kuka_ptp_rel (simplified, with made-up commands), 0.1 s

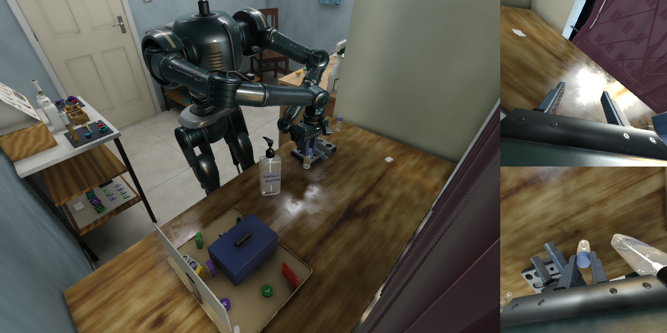R joints 87 6 -104 70 -87 76 80, 500 9 176, -1 -2 -100, -27 -96 2, 23. L joints 71 21 -126 97 -8 -83 -32, 530 106 111, 93 8 -36, 21 -92 34, 68. Torso joints 454. Base. Camera 854 -678 744, -53 55 -65, 75 66 -5

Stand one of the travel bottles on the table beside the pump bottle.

R: PTP_REL {A1 -1.13, A2 -0.14, A3 -0.41, A4 -1.68, A5 -0.16, A6 -0.87, A7 8.66}
R: GRIP(18.2)
L: PTP_REL {A1 -2.21, A2 -1.66, A3 0.01, A4 -0.54, A5 -5.65, A6 -0.93, A7 -5.63}
L: GRIP(63.5)
SET_torso({t1 -1.5})
